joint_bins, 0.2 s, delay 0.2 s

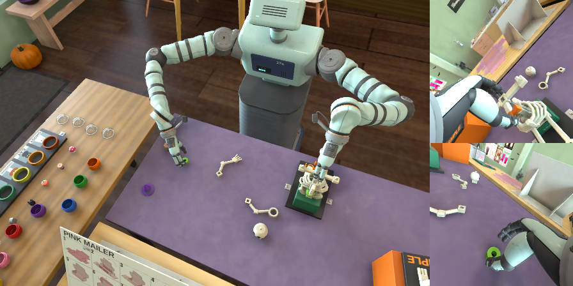R joints 77 75 -67 95 108 -44 28, 607 -221 41, -13 31 -94, 92 39 0, 45, tips 13 11 104, 18 68 105, 3 68 105. L joints 82 78 -33 104 107 -108 76, 590 296 249, 0 1 -100, -100 1 0, 45, tips 13 -8 105, 18 -65 106, 3 -65 106. Torso joints 127. Base. Camera 1125 230 1098, -49 -28 -82, -40 91 -7

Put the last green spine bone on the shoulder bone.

123 124 128 123 127 131 123 110 128 132 128 128 124 128 128 124 128 130 126 124 129 125 123 128 96 128 128 128 128 128 128 128 128 128 128 128 128 128
